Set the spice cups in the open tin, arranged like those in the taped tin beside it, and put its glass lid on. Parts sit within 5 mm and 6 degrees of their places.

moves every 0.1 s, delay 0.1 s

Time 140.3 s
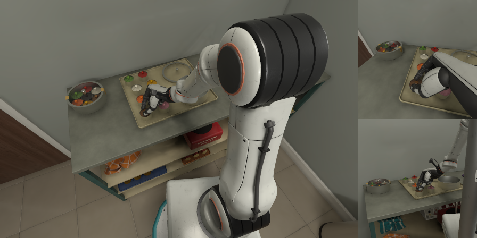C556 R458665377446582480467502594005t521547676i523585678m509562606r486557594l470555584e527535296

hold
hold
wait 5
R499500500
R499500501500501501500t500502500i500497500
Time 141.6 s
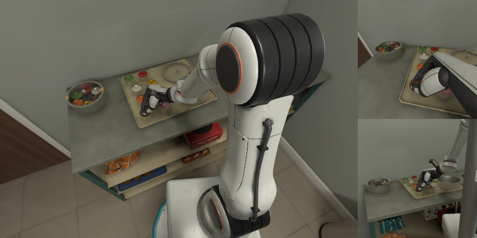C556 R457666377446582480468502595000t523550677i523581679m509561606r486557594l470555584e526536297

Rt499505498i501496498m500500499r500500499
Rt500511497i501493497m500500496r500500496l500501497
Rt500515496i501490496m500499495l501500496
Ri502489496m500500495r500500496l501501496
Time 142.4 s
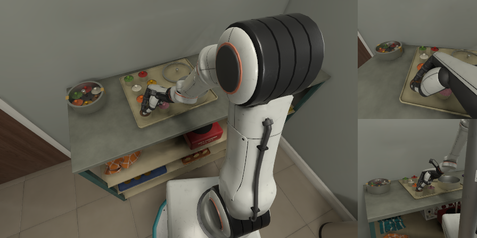C556 R457666377446582480468502595000t523552676i523578678m509561597r486557586l470557578e526536297

R501498499m500500496r500501496l500501497
R501489499m500500496r500501496l500501497
R501478500m500501496l500501497
R503466501r499502498l500501498
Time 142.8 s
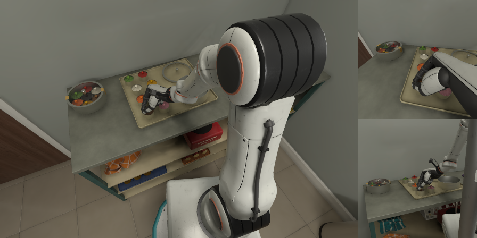C556 R457664377446582480468502595000t522557675i524573677m509562593r486558582l469558574e527535295

R506460503t499497502i499503502m500500514r500499513l501497511
R506473503t499500502i499500502r500498513
R503491501500500500500t500502501i500499501
R500500500t500505500
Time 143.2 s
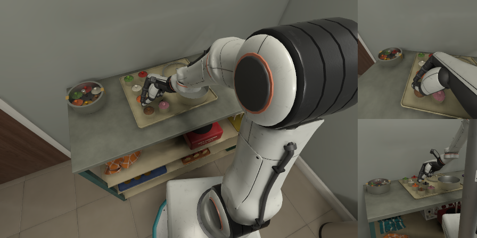C556 R459651378446582481468501595000t521555677i523575679m509562604r486557593l470555583e530532286

R500500500500500500500t500506498i501494498m500500499
Rt500505498m500500496r500501496l500501497
Rm500500495r500500496
R501499502t500504499i500496499
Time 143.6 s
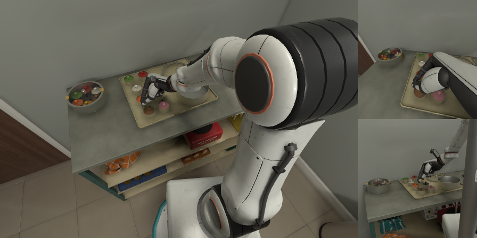C556 R459651379446582481469501595000t521557677i523574678m509562602r486558591l470556582e530532286

R500498510t500500499i500501500m500499500r500499500l501499500
R499498519t500494500i499509501m500500504r500500503l500500502
R499498526t500491500i499512500m500500505
R499497529500501500500r500500503l500500503
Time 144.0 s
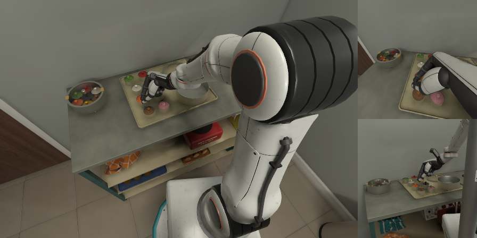C556 R458650384446582480468502595000t521553676i523579679m509562603r486557592l470556582e529534292

R499497527500502500500i499504499
R499497520
R500498510
R500498502501501500500i500501500
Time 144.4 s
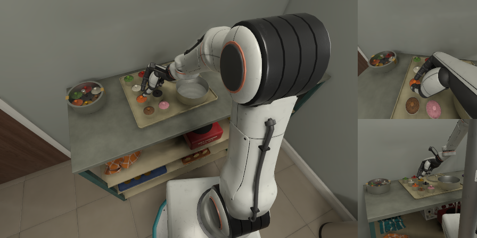C556 R458650394446582480469503595005t521548677i522585678m509562605r486557594l470556585e528536297

hold
hold
hold
R504505490
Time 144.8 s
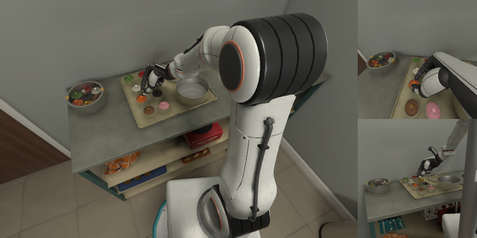C556 R457650395446582481470502595005t521547677i522585678m509562605r486557594l470556585e528536297

R507511480
R509517473
R509520471
R508523477
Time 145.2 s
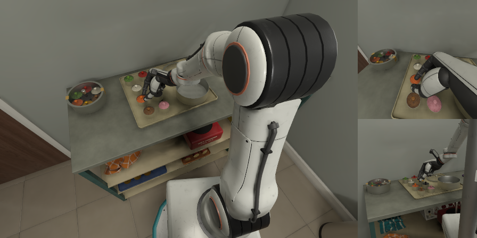C556 R460655387446582482470502596005t521547677i522585678m509562605r486557594l470556585e529534294

R506523484
R503520491
R502514495
R501507497
